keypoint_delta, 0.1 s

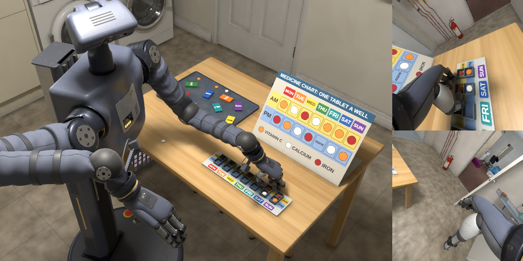R -90 846 594, 0 100 0, 95 0 -33, 96, tips 15 -12 123, 21 106 124, 4 106 125, -13 107 122, -28 104 102. L 271 1218 1034, 0 100 0, -96 0 29, 11, tips 17 -28 107, 17 -66 108, 7 -44 72, -10 -39 63, -22 -40 57. Base. Camera 1236, 0 67 74, 100 0 0

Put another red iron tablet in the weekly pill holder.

R500500500 L500500500496500501504500499t500500500i500500500m500500502r500499504l501501503
